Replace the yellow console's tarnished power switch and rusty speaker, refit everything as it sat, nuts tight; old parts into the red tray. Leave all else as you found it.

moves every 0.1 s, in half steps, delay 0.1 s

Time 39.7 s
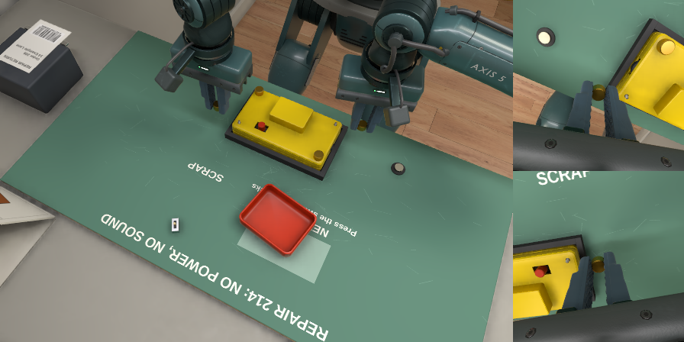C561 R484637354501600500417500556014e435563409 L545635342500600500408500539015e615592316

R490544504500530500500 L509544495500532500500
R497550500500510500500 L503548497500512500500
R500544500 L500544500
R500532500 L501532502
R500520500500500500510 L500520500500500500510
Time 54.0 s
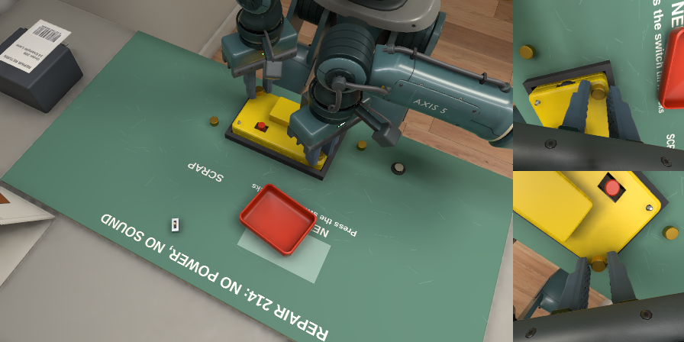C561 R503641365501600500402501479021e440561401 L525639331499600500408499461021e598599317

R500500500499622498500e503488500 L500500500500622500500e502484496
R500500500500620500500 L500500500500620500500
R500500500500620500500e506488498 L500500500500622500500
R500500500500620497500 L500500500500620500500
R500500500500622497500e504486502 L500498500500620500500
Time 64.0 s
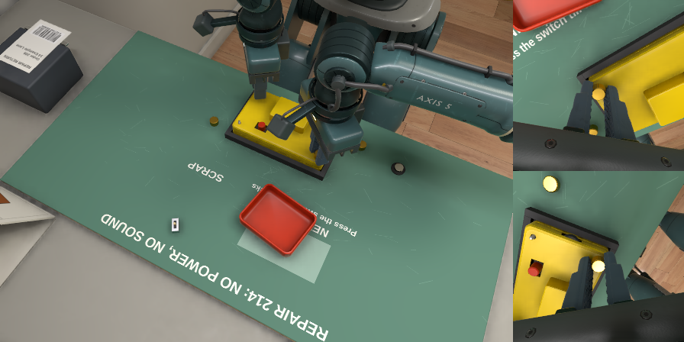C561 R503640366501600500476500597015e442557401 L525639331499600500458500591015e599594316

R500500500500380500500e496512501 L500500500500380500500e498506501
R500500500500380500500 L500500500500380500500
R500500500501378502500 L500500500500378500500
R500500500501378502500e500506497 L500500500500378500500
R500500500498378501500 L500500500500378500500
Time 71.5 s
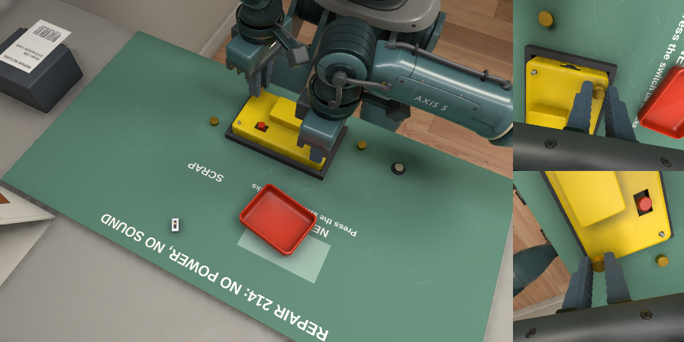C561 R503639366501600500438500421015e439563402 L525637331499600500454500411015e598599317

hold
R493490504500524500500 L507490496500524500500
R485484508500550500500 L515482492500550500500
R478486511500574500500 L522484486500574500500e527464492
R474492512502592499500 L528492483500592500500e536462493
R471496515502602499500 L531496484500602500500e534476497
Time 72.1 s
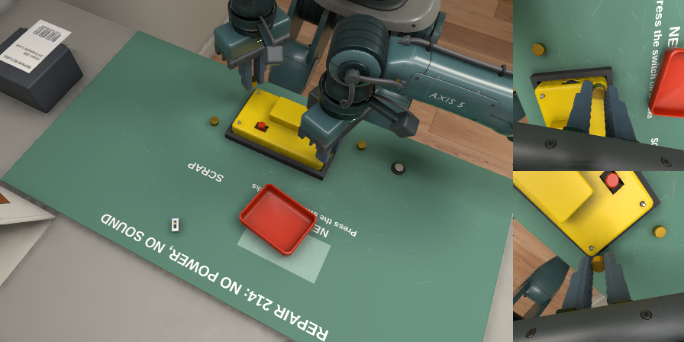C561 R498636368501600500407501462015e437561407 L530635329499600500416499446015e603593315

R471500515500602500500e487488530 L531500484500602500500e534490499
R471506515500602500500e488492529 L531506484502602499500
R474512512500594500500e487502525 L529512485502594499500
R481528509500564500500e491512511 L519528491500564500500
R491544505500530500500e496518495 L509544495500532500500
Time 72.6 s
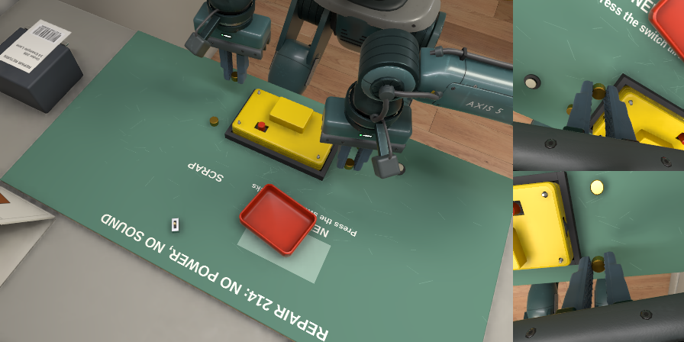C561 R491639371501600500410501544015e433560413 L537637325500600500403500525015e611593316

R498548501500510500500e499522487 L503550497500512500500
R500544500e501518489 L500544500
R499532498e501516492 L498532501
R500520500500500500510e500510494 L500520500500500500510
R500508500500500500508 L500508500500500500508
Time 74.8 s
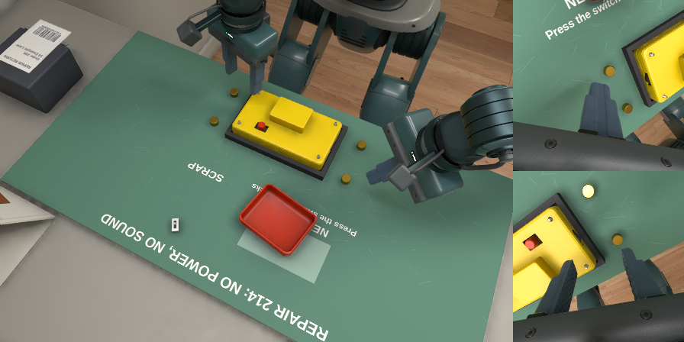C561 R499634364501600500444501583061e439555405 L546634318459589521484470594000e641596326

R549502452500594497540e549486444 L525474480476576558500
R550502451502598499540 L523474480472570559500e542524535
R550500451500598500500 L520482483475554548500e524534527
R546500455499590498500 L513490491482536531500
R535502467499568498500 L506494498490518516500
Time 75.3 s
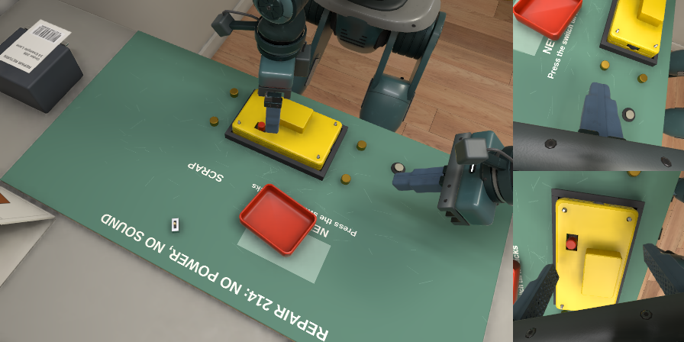C561 R512634351501600500528499596106e453552391 L552628313437570533544498590000e650600334

R523502480500544500500 L502498499
R511500491500520500500
R502500496
hold
hold
hold
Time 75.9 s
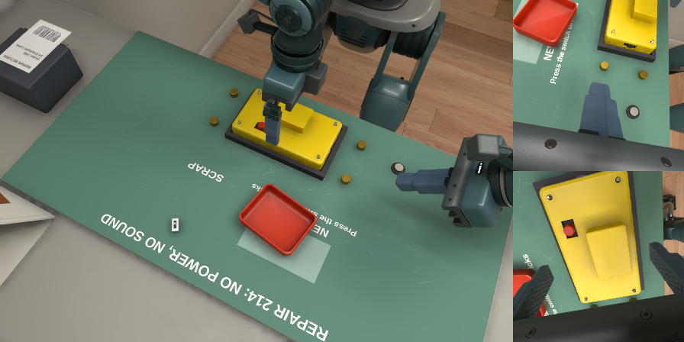C561 R515635349501600500547499588110e457552389 L552628313436569534547500589000e650601334

hold
hold
R500500503500502500500 L500500503
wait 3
R500512500
R500524500
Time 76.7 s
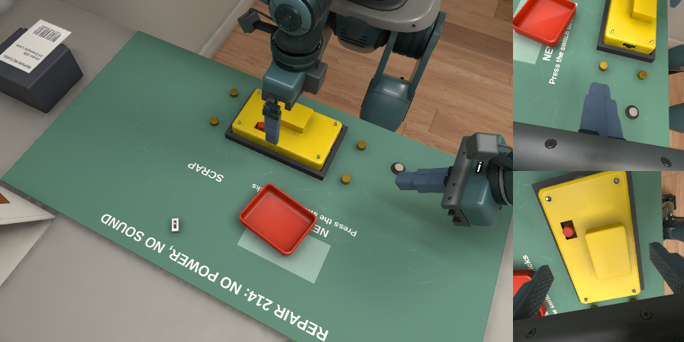C561 R515635349501600500547499588110e457552389 L552628314436569534547500589000e650600334

R500530500
R501526502
R501522502
R500520500
R500516500
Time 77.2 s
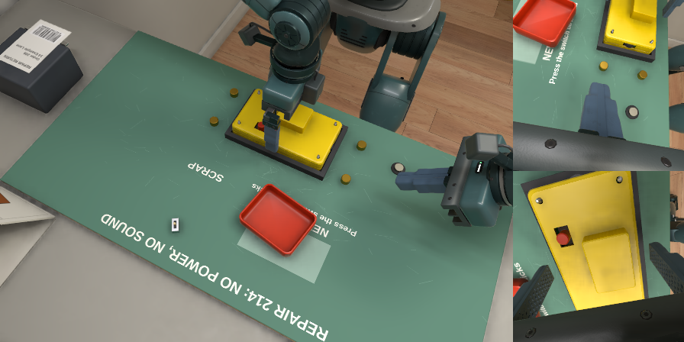C561 R515642349501600500547499588110e457555387 L552628314436569534546500589000e650600334

R500512500
R500508500
hold
hold
R500498500500500500481
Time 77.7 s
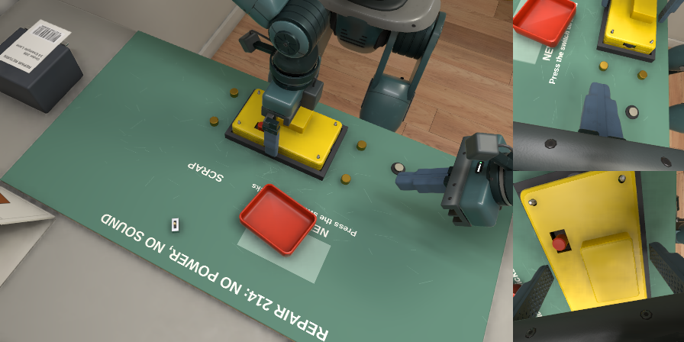C561 R515644349501600500547499588110e457556386 L552628313436569534546500589000e650600334

R500500500
hold
hold
hold
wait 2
R500500500500500500492
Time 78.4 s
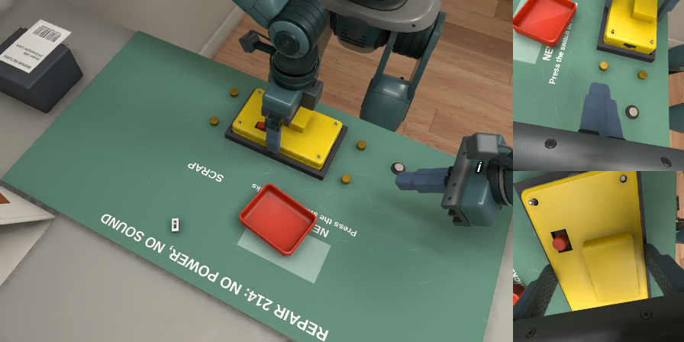C561 R515644349501600500547499588095e457556386 L552628314436569534546500589000e650600334

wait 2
R500488500500500500504 L487502509
R500476500 L473504521
R500468500 L453506538
R500468500 L436510551
R492474499 L421512561
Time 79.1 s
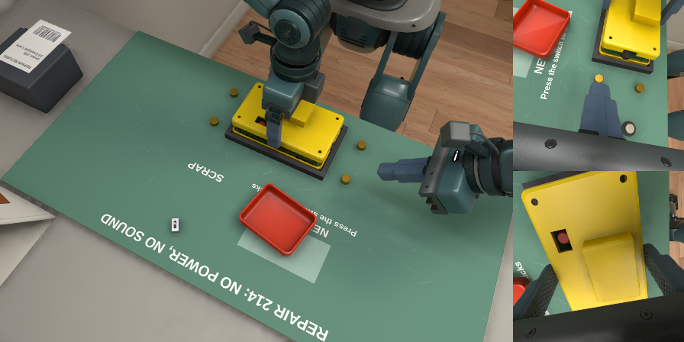C561 R515638349501600500547499588095e457554388 L542629321436569534547500588000e646604332

R480480499 L415512566498500501500
R462488499 L416512565e441524475
R445494498e470496529 L424510559
R418500497e456502541 L437510550
R397502497e447508552 L450514541
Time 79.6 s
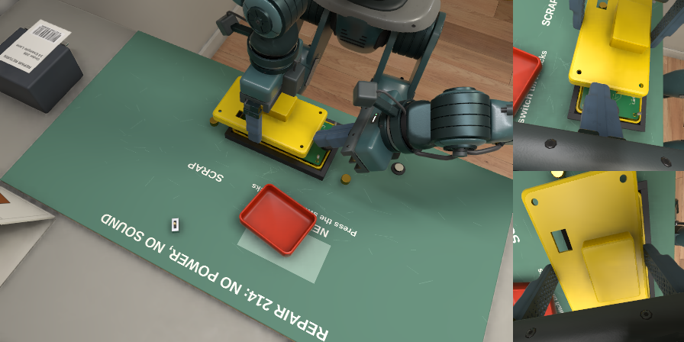C561 R502636348501600500547499588095e449553395 L521633337436569533547500588000e630610326

R383504496 L460520530
R378504495 L466526522
R377504496 L475526514
R378506497 L485522508
R391508497 L493518504
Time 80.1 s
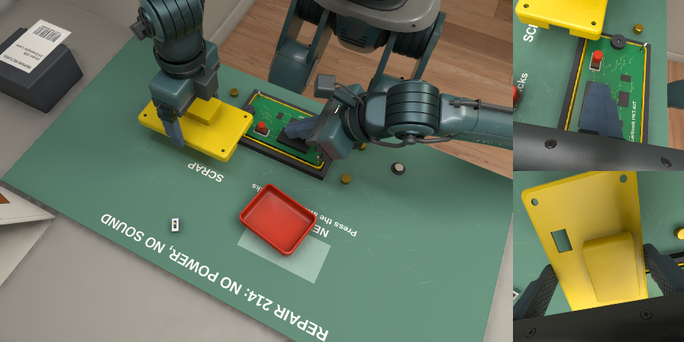C561 R470637347502600500547500588095e435558410 L513639343436569533547500588000e622615325

R410510497e483512526 L498514501
R434520497501498502500
R456532498
R476542500 L502506499
R490540498
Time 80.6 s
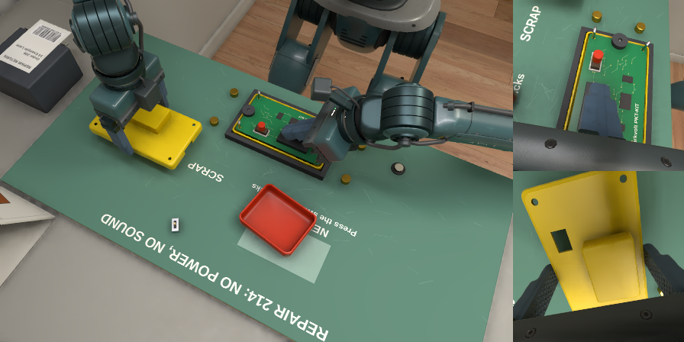C561 R454643346501600500547499589095e432562414 L513640343436569533546501589000e622615325

R499530498
R500518500500500500515
R500508500
hold
hold
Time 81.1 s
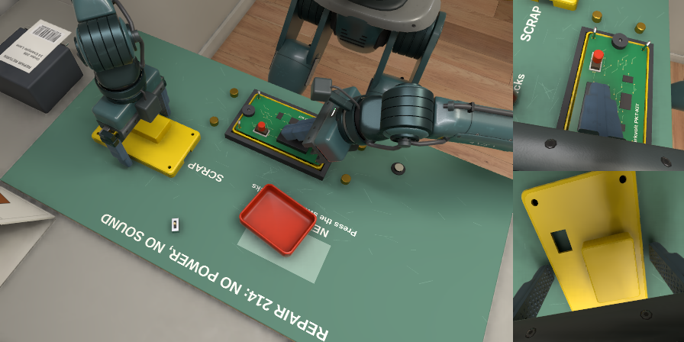C561 R453649346501600500547499588110e432565413 L513640343436569533546501589000e622615325

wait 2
R500484500
R502468499
R506454500500496500500
R514450501500488500460
R538460501500466500460
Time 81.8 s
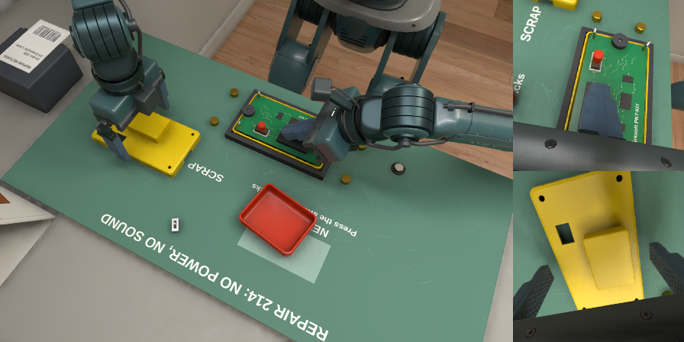C561 R454641346501600500544500590110e432562415 L513640343436569533546501589000e622615325

R565476499500442500460e514482483
R587488499500424500460e519486470
R601494500500412500460e522492462
R605498501500406500460e526496456
R605498501500406500460e530498452
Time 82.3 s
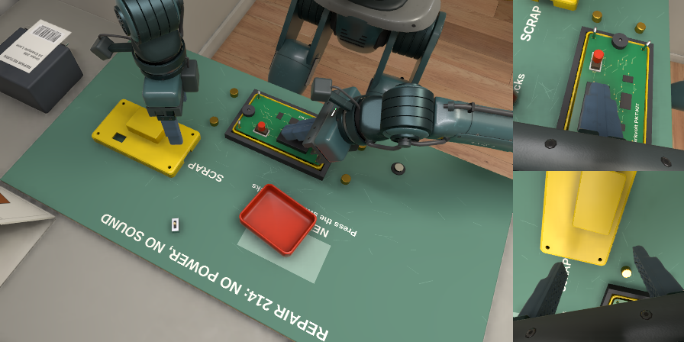C561 R475636346501600500482500598067e437559407 L513640343436569533546501589000e622615325

R599498501500412500461e533500453
R592498499500418500500e534500454
R578498501500432500500
R559498501502448499500
R540500500502464499500
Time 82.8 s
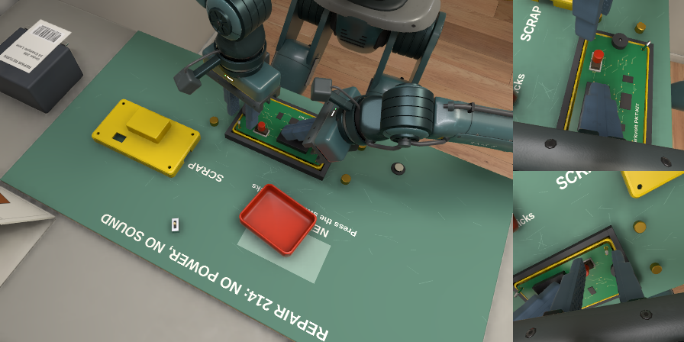C561 R499635347500600500420500560024e446559395 L513640343436569533546501589000e622616325

R526500499499476498500
R511500498
R503500500500498500500
hold
hold
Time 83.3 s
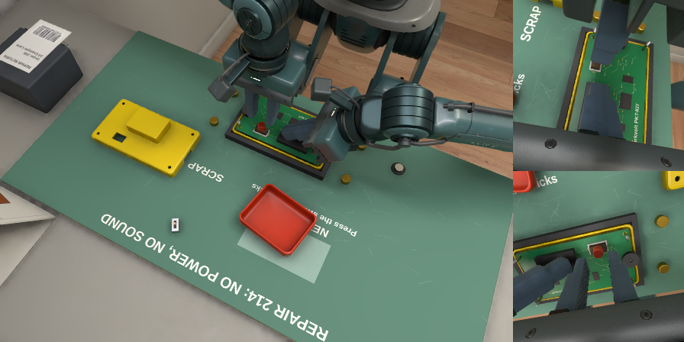C561 R504635347501600500412501547023e448559393 L513640343436569533546501589000e622616325

R499510498
R497522497
R499524498
R500522500
R500518500
R499514498
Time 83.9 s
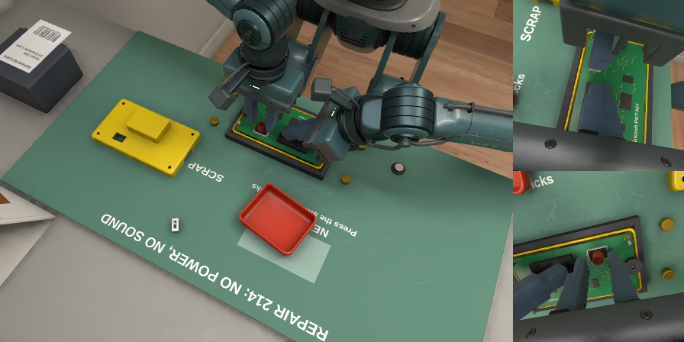C561 R504640347501600500412501547023e448562392 L513640343436569533546501589000e622616325

R499508498
hold
hold
R502500499500500500477
hold
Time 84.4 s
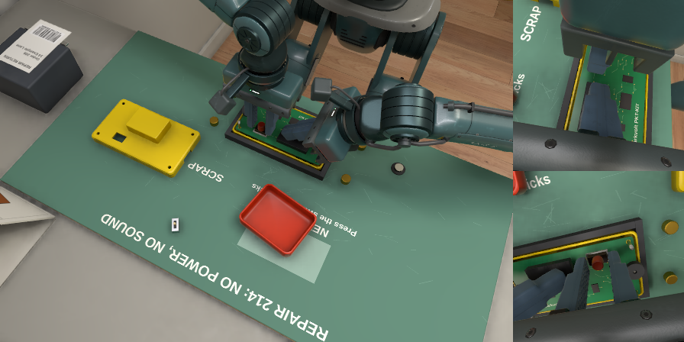C561 R504642347501600500412501547023e448563392 L513640343436569533546501589000e622616325

R500502500
hold
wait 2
L502512499
L502516499
R500498500 L503520500
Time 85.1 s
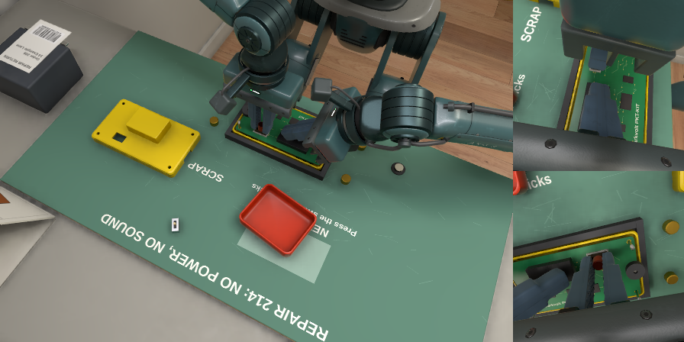C561 R504642347501600500412501547011e448563392 L513640343435568533547501589000e622616325

R500494500 L503524500
R500488500
R499486498
hold
hold
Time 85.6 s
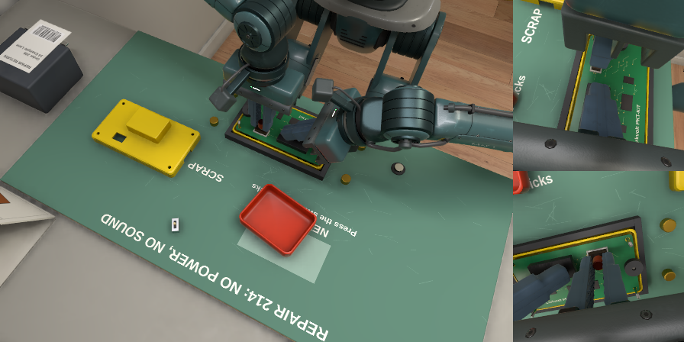C561 R504640347501600500412501547011e448562392 L512640343434568533546502589000e623616326

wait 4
R499500496
hold
hold
R500502500
hold
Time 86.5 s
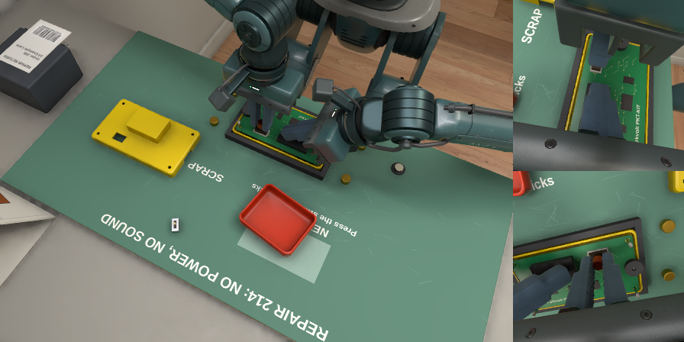C561 R504639347501600500412501548011e448562392 L512640343434567533546502589000e623616326

R496496495 L504520502
R492484491 L504512502
R479480476 L503508500
R462488453e500498500
R446500435e505510490 L502508499
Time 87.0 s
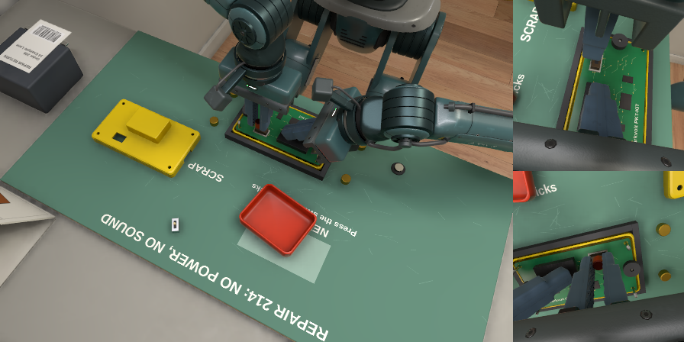C561 R501637343501600500412501547011e447561393 L513640343435568533546501589000e622616325

R434506422e507520486
R428508414e511526480
R428508414e519526473
R430508417
R436510423
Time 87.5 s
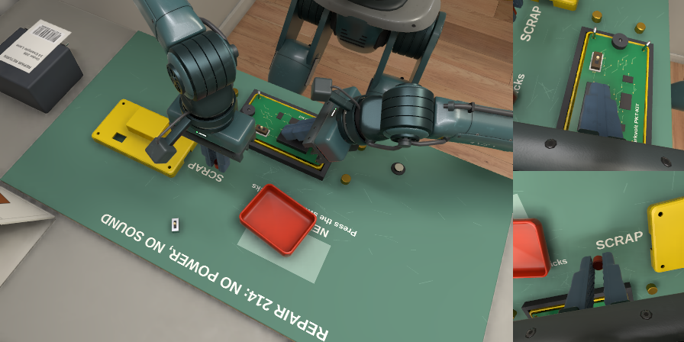C561 R485638324501600500412501548011e450566389 L513640343435569533546501589000e622615325

R445508434
R455506446
R469504461
R480502475
R490502485
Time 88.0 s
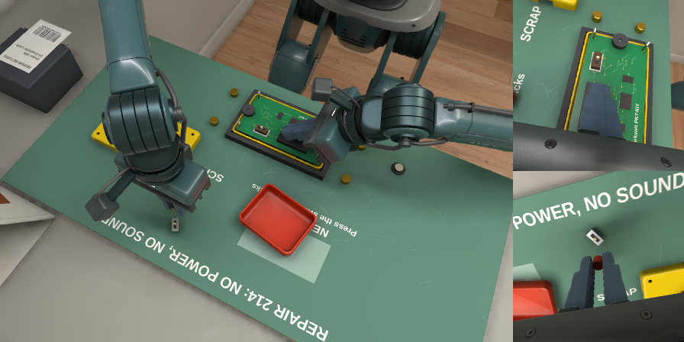C561 R471639307501600499412501547011e459574380 L513640343435569533546501589000e622615325

hold
hold
hold
R499514496
R499526493502500499500
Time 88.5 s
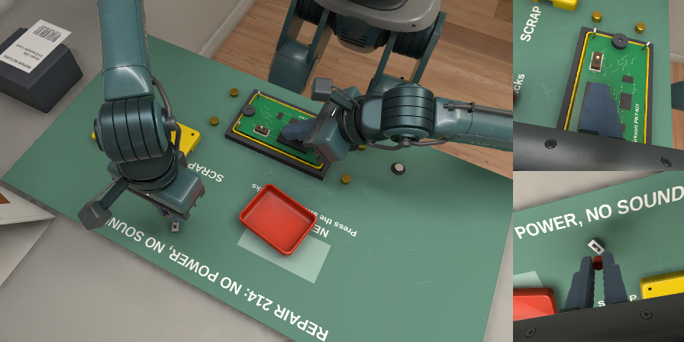C561 R470639305501600499412501547011e459574380 L513640343435569533546501589000e622615325

R500526494
R500520497
R500514497
R500514497
R499512498
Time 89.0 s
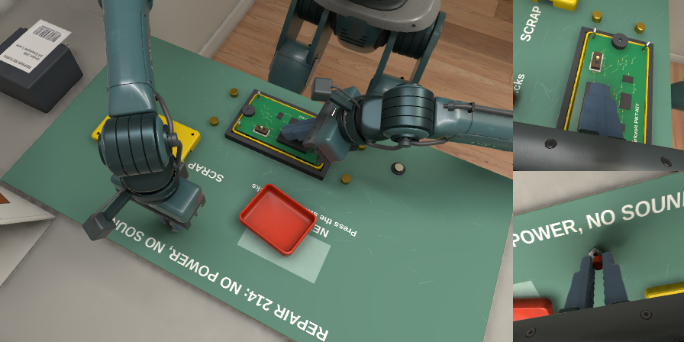C561 R470645304501600500412501547011e462578378 L513640343435569533546501589000e622615325

R500512500
R500516500
R500518500
R499518498
R499522498
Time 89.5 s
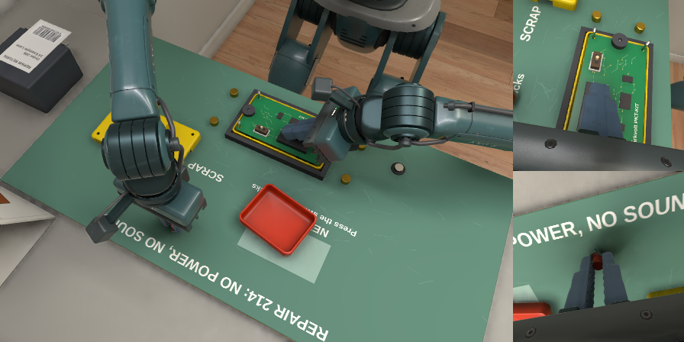C561 R470647304501600499412501547011e462579378 L513640343435569533546501589000e622615325

hold
hold
R500516500
R500510500
R500506500
R500502500500500500510
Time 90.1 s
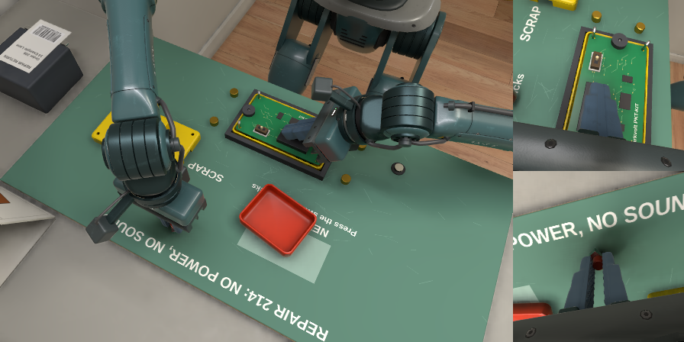C561 R470647304501600499412501547011e462579378 L513640343435569533546501589000e622616325

R500502500500500500509
R499500498
hold
hold
hold
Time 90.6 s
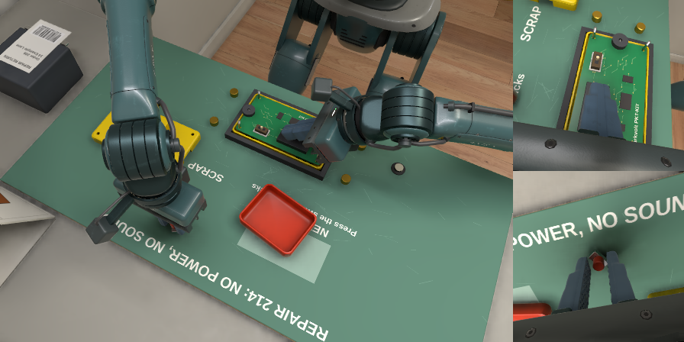C561 R470647304501600499412501547020e462579378 L513640343435569533546501589000e622615325

R500482500
R503464503500500500514
R514456519
R531462539
R551476562e458456537
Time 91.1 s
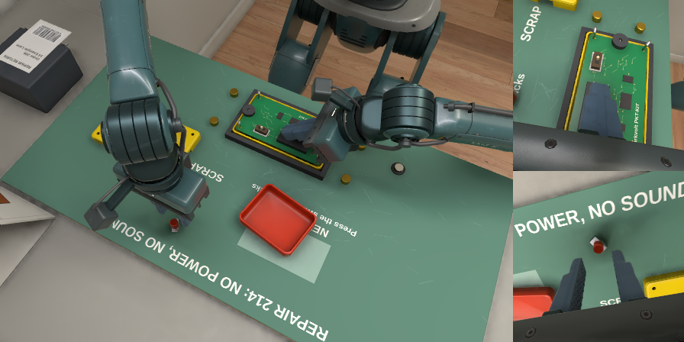C561 R473638308501600499412501547034e457573382 L513640343435569533546501589000e622615325

R565490581e458458540
R573498593e463466537
R579498596e471472533
R576500593e481472527
R569500586
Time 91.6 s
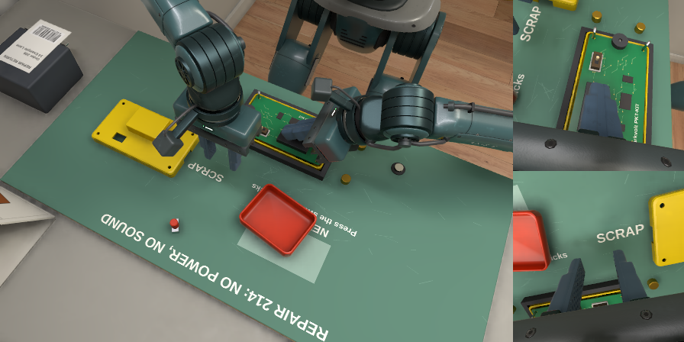C561 R492637333501600499412501547034e448563391 L513640343435569533547501589000e622616325

R559500571
R546500556
R532500536
R520500523
hold
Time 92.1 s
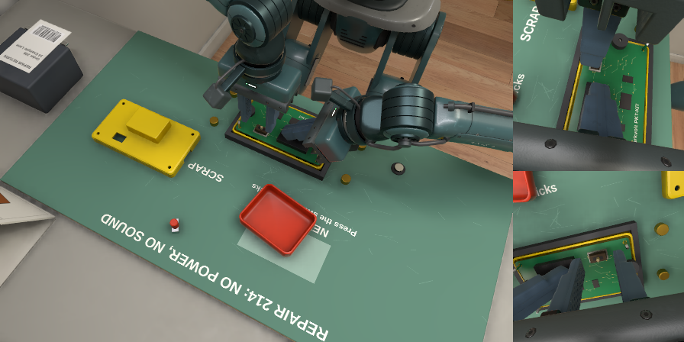C561 R503636346501600500412501548034e448560393 L513640343435569533546501589000e622616325

hold
R500502500
R500502500
hold
hold
R500512500
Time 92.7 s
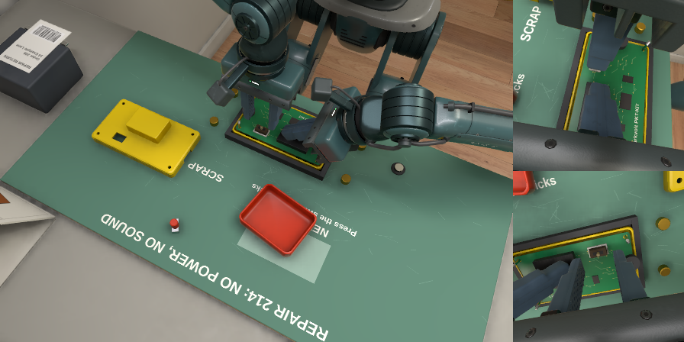C561 R504637347501600500412501547034e448560393 L513640343435569533546501589000e622616325

R500524500
R500528500
R502524499
R502520499
R500516500
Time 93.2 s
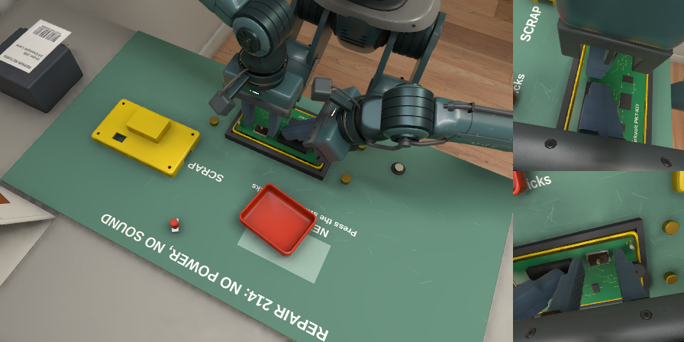C561 R504643347501600500412501547034e448563392 L513640343435569533546501589000e622616325

R499510498
hold
hold
R500500500500500500466
hold
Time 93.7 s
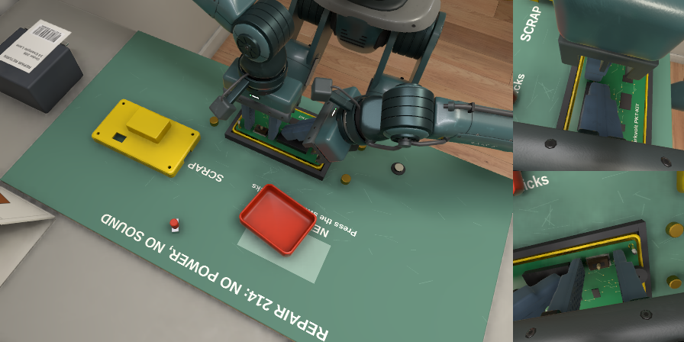C561 R504644347501600500412501547032e448564391 L513640343435569533546501589000e622616325

R500502500
hold
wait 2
L502516499
L502522499
R500498500 L503530500
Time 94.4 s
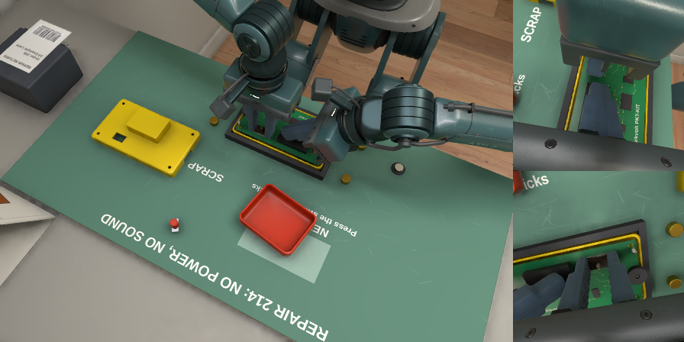C561 R504644347501600500412501547021e448564391 L512640343435568533547502589000e622616326

R500494500 L503534500
R500492500 L506536500
R500488500
R499492498
R497494497
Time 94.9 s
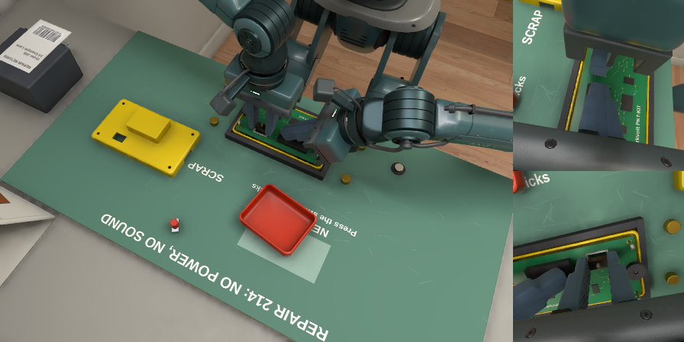C561 R504642347501600500412501547021e448563392 L512640343433567533546502589000e623616326

hold
hold
R500500497
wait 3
R497486497 L506528500
R495472491500502500500 L506520500
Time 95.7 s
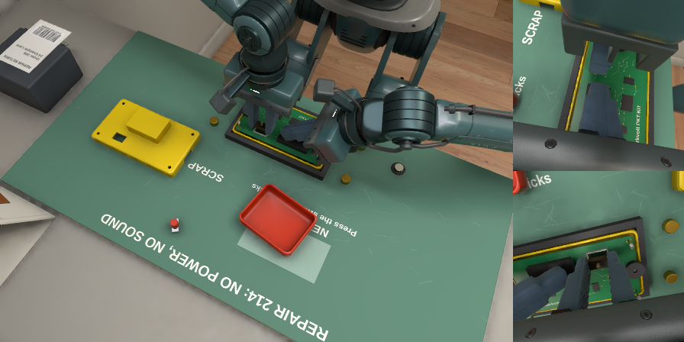C561 R504641347501600500412501547021e448562392 L512640343433567533546502589000e623616326

R488472468500510500500 L504514502
R478480442500522500500e515494487 L503510500
R472492419502532499500e526502475 L502508499
R467498401500540500500
R483504393500548500500
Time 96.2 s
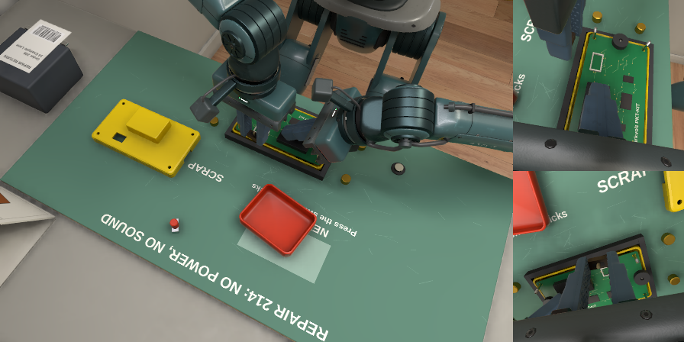C561 R499636333502600501422501563021e453562388 L513640343435568533546501589000e622616325

R509506391498554501500
R538510406500552503500
R555512426498550501500
R558512444497540500500
R550510459498532501500
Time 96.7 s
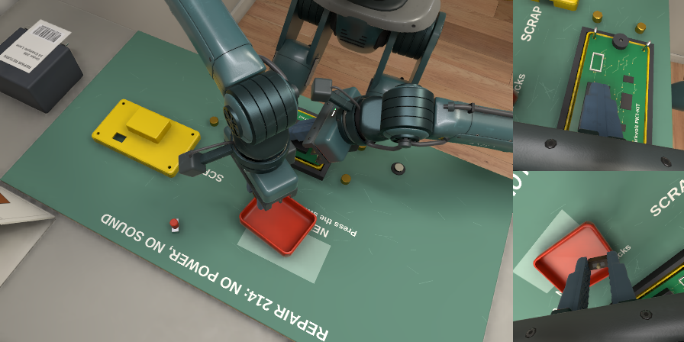C561 R506637309501600501459500591021e473569374 L513640343435569533546501589000e622616325

R536508474500522500500
R521504484500512500500
R510502494
R504502499500502500500
hold
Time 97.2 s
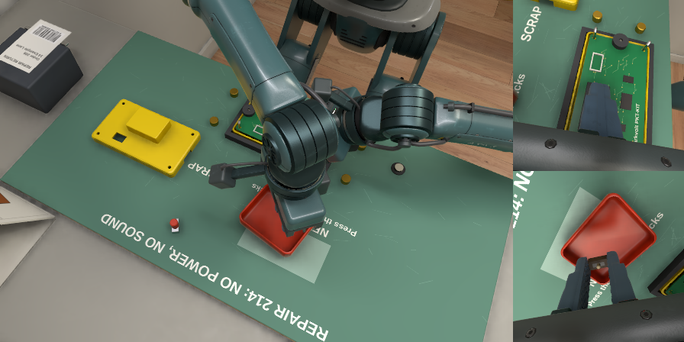C561 R513639304501600501472500596021e481572371 L513640343435569533546501589000e622616325

hold
hold
hold
R502518499
R503536497
R504538499
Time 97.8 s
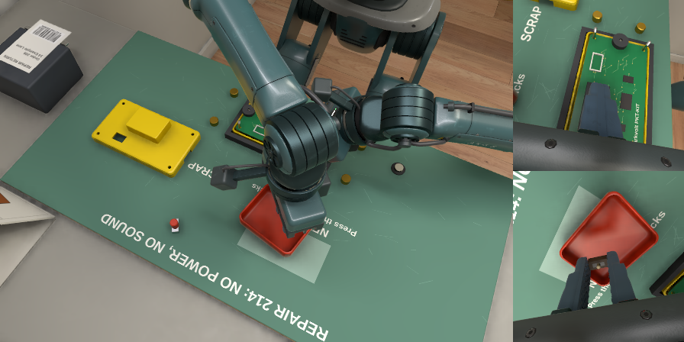C561 R513642304501600501473500596021e482574370 L513640343435569533546501589000e622616325

R503528500497500500500
R500522500
R497518500500500500510
R500510500500500500507
R502504499500500500500
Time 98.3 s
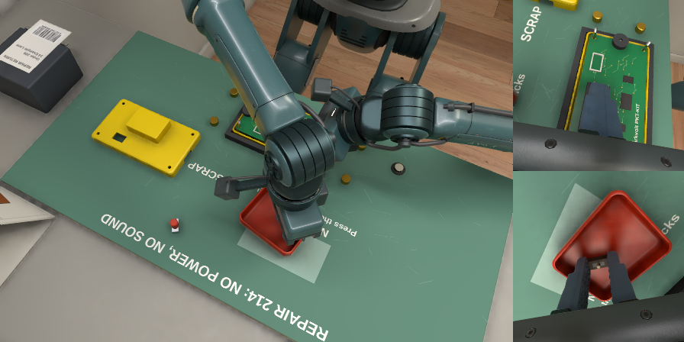C561 R514648304501600500473501596028e481576370 L513640343435569533546501589000e622616325

R499500498
hold
hold
R500484500
R498466501500498500493
R492456512500494500500
